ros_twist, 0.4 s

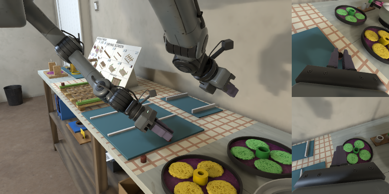R 599 -395 210, 82 -7 -57, -8 -100 0, 0. L 466 -258 34, 62 -56 -56, -67 -74 0, 18. Base. Camera 50 -813 418, 48 81 -33, 86 -50 0

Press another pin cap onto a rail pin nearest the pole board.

right_twist: {linear: {x: 0.000, y: 0.000, z: 0.000}, angular: {x: 0.00, y: 0.00, z: 0.00}}
right_gripper: {position: 0.000}
left_twist: {linear: {x: -0.050, y: 0.112, z: 0.064}, angular: {x: 0.00, y: 0.00, z: 0.02}}
left_gripper: {position: 0.000}
cmd_vel: {linear: {x: 0.000, y: 0.000}, angular: {z: 0.000}}
